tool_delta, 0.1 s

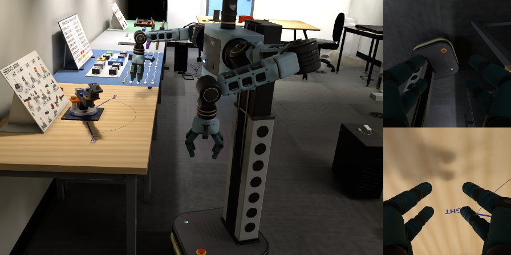R -269 563 2099, -8 100 0, -8 0 -100, 37, tips 19 -26 132, 19 27 131, -19 26 131, -19 -27 132. L 69 539 1148, 1 98 17, -100 0 5, 54, tips 19 35 131, 19 -35 131, -19 -35 131, -19 35 131. Base. Camera 674, 2 37 93, 100 -6 0

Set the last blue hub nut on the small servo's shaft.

R512422522501500509501t500500500i500500500m500500500r500500500 L500500500t500499500i500500500m500500500r500500500 B500500500
